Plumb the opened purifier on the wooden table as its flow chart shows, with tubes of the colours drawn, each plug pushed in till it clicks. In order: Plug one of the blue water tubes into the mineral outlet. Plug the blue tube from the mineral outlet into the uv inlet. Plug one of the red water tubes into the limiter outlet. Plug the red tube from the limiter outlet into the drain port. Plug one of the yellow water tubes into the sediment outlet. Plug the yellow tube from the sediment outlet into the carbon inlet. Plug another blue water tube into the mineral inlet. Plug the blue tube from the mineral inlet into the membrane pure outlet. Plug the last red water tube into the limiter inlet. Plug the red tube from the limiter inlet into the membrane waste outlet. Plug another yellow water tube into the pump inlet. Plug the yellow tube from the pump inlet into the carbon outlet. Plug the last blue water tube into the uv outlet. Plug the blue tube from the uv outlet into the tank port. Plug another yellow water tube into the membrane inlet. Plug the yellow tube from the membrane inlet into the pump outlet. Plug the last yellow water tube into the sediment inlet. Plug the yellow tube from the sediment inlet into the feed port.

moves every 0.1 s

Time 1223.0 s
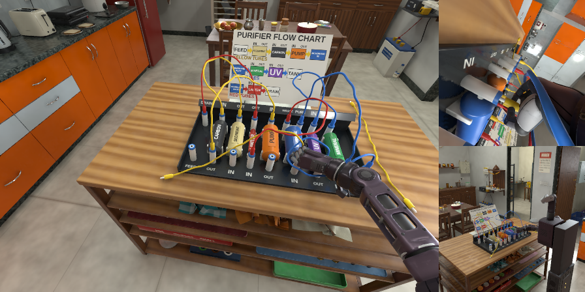C546 R566623364498530595400496499001t513531589i515551591m505538553r491536547l482535543e593598258 E510546

R501509498
R501509499
R501510499
R501511500
R501511500
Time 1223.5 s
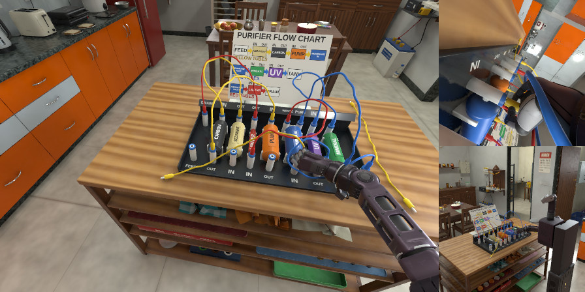C546 R567626364498530595400496499000t513532589i515551590m505538553r491536547l482535543e591600259 E510546

R501508500t507517490i504483489
R500507500
R500507500
hold
R500507499
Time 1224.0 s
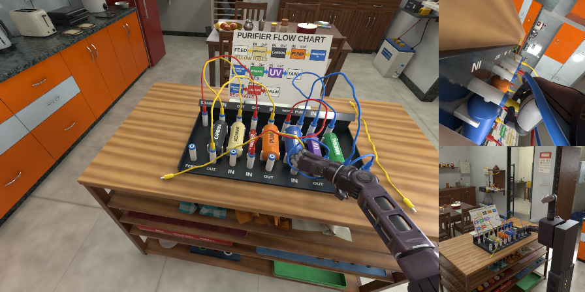C546 R567626364498530595400496499001t514531589i515552591m505538553r491536547l482535543e591600259 E510546

hold
R500507500
hold
hold
R499504500
R498500500
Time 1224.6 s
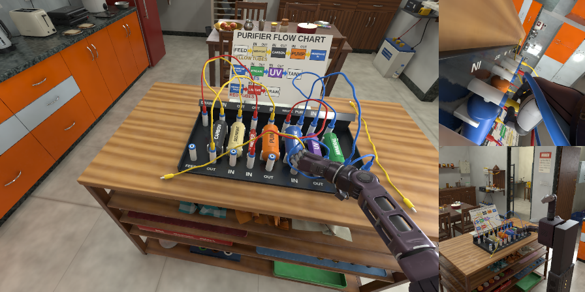C546 R567626364498530595400496500001t514531589i515551591m505538553r491536547l482535543e591600259 E510546

R498499500500500500500
R498498500t504514493i503486492
R498498500t501505498i501495498
Rt499499500i500501500
Rt499497500i500503500
